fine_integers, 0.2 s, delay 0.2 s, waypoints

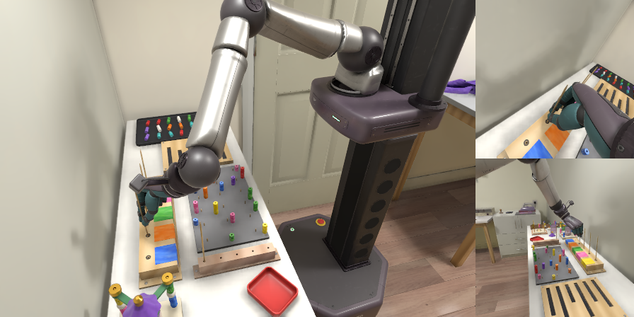R 682 166 86, 35 7 -93, 38 -92 7, 0, tips 16 39 125, 17 53 126, 7 44 69, -10 41 61, -21 40 55. Base. Camera 614 699 611, -23 -78 -59, -96 29 -1
68229,16584,8593,-30241,-6223,-5675,0,1560,3905,12457,1679,5334,12618,662,4363,6850,-967,4132,6058,-2124,4033,5530,0,0,0

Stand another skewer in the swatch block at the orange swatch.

68244,16540,7877,-30239,-6217,-5676,0,1609,4399,12279,1742,4753,12430,661,4364,6840,-974,4144,6025,-2092,4034,5535,-31,-7,0
